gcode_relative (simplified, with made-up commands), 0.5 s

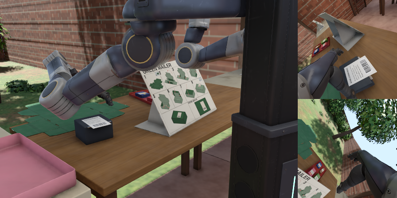R 558 -125 1283, 56 -29 -78, 80 45 40, 96, tips 15 -12 123, 21 106 124, 4 106 125, -13 107 122, -28 104 102. L 549 251 895, -8 -2 -100, -18 98 0, 96, tips 15 36 106, 21 -130 107, 4 -130 108, -13 -131 105, -30 -124 85. Base. Camera -533 496 1255, 87 -40 -28, -42 -91 -3

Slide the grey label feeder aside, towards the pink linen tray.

T1 G91 G1 X41.5 Y75.0 Z-44.1 A-7.3 B10.4 C9.0 S96.0
